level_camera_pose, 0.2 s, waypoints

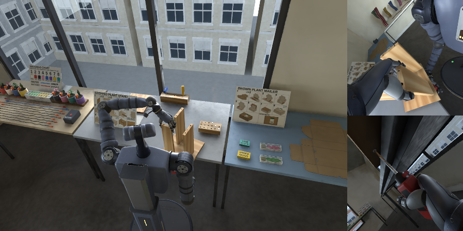R -170 1568 1111, -99 -10 6, 8 -27 96, 0, tips 23 33 125, 21 47 113, 5 33 95, -8 32 95, -27 43 104. L -137 1139 1122, 0 100 1, -89 0 45, 66, tips 13 -5 125, 22 -102 125, 4 -71 123, -13 -90 121, -28 -92 108. Base. Camera 2225, -5 67 74, 100 8 0
R457892528401490506508473596000t500500500i500500500m500500500r500500500l500500500 L466785531500600501411500545066t500500500i500500500m500500500r500500500l500500500 B500500500

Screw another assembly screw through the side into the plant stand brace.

R457894528400493502504473596000t497521495i499486492m501493483r502493490l510492494 L465788530500600500412500547050t505444487i499535503
